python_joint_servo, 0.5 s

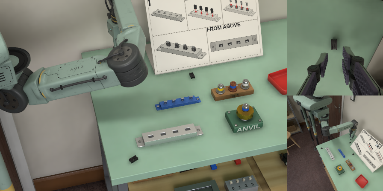R joints 40 107 -83 112 -72 90 -19, 649 143 64, 0 0 -100, 100 4 0, 28. Torso joints 570. Base. Camera 86 -1140 1121, 33 66 -67, 88 -47 -3
arm.servo_j([0.694, 1.860, -1.441, 1.952, -1.257, 1.577, -0.332])
arm.gripper.move(0.028)
torso.move(0.570)
base.move(0.000, 0.000, 0.000)

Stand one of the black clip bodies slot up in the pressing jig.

arm.servo_j([0.699, 1.817, -1.506, 1.992, -1.322, 1.525, -0.316])
